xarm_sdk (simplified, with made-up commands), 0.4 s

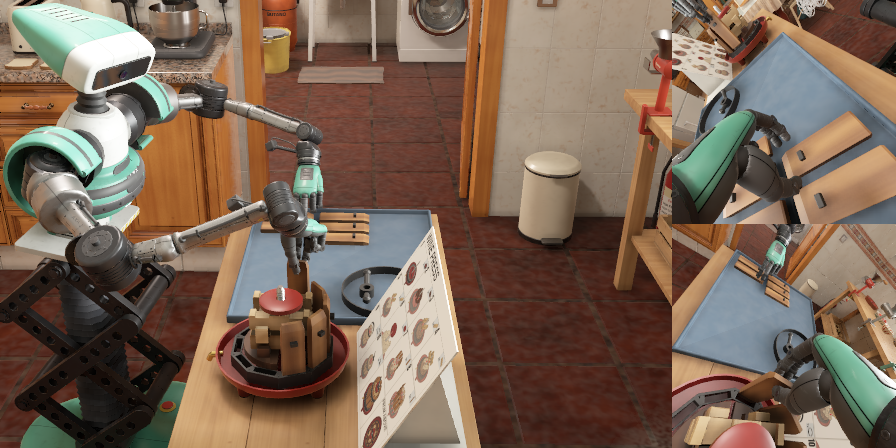R 569 -229 197, 1 4 -100, 16 99 4, 7, tips 15 34 124, 23 56 125, 7 56 125, -10 43 56, -22 42 51. L 465 271 44, 1 -2 -100, -13 99 -2, 50, tips 15 -14 124, 24 -80 126, 6 -79 125, -10 -40 66, -21 -39 60. Base. Camera 900 -1619 1030, -16 87 -46, 98 18 0
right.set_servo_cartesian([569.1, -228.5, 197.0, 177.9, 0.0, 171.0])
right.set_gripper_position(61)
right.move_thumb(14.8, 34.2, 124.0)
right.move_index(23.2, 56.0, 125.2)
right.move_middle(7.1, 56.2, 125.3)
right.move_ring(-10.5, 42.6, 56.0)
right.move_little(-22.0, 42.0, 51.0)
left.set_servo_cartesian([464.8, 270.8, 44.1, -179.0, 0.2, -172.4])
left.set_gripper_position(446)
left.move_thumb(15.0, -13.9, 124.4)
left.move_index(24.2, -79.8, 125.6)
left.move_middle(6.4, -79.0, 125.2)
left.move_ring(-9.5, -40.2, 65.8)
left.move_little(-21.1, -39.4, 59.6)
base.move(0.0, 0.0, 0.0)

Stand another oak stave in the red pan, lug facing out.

right.set_servo_cartesian([569.1, -234.9, 192.6, 178.4, 0.4, 170.3])
right.set_gripper_position(0)
right.move_thumb(16.8, 52.2, 118.0)
right.move_index(21.5, 47.9, 122.1)
right.move_middle(6.1, 47.2, 121.3)
right.move_ring(-10.7, 42.9, 56.0)
right.move_little(-21.6, 41.9, 51.1)
left.set_servo_cartesian([464.5, 268.7, 36.6, -179.2, -0.2, -172.4])
left.set_gripper_position(452)
left.move_thumb(15.2, -13.7, 124.4)
left.move_index(24.1, -79.5, 125.6)
left.move_middle(6.4, -79.1, 125.3)
left.move_ring(-9.5, -40.3, 65.9)
left.move_little(-20.8, -39.5, 59.6)
base.move(0.0, 0.2, 0.0)
